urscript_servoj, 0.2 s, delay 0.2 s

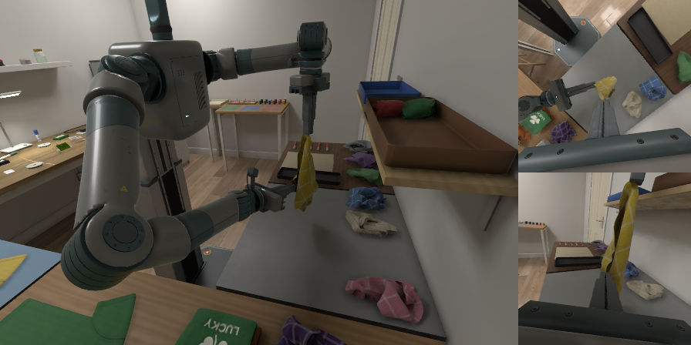R joints 48 53 -97 124 -54 -15 -77, 469 -36 928, 42 87 -25, 90 -44 0, 2. L joints 93 18 -81 108 -84 96 -123, 518 -3 1129, 0 -3 -100, 56 83 -3, 1. Torso joints 793. Camera 591 -769 1377, -27 85 -46, 96 28 -5
servoj([0.8383, 0.9324, -1.7004, 2.1639, -0.9507, -0.2687, -1.3457]) # right
rq_move(252) # right
servoj([1.6310, 0.3106, -1.4215, 1.8868, -1.4634, 1.6809, -2.1453]) # left
rq_move(253) # left
set_torso([0.793])

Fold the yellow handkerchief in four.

servoj([0.5458, 0.9743, -1.2263, 2.0844, -1.0818, 0.1694, -1.2654]) # right
rq_move(255) # right
servoj([1.6375, 0.3179, -1.4371, 1.8857, -1.4649, 1.6437, -1.8149]) # left
rq_move(255) # left
set_torso([0.794])
